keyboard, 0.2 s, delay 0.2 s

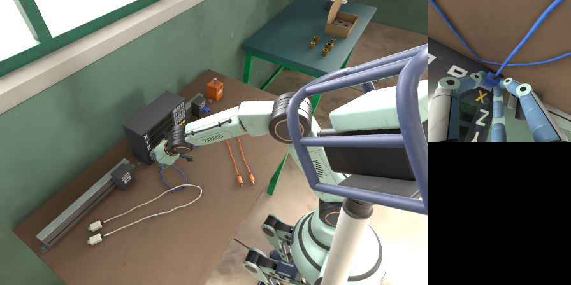R -215 833 626, -47 83 28, -54 -2 -84, 12, tips 0 -33 145, 2 1 145, -7 1 148. Base. Camera 885, 1 76 65, 100 -1 0

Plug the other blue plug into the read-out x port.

> a4 w3 z21
